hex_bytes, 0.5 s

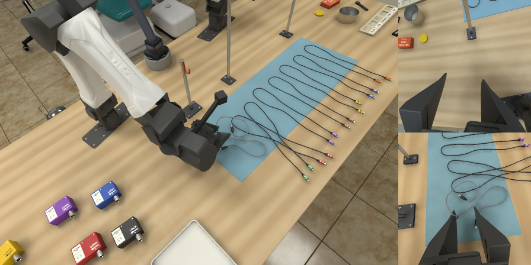R 12 526 351, 49 78 38, 71 -11 -69, 40. L 198 457 948, 42 87 -25, -86 29 -43, 75. Camera 568, -8 83 55, 100 10 0

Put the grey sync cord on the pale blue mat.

79E8325817D87C684D777800800800800800800000
